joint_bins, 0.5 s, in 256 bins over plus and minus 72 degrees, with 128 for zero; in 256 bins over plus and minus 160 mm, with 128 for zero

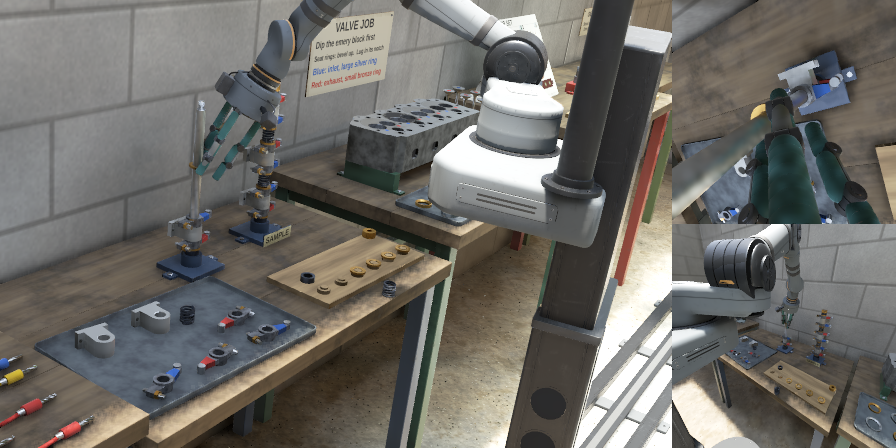R joints 72 -78 56 86 39 21 -47, 650 -26 223, 39 26 -88, 18 -96 -21, 40. Torso joints 838. Base. Camera -172 1478 812, 31 -87 -37, -92 -38 12

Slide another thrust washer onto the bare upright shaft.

140 116 157 105 146 124 112 77 128 128 128 128
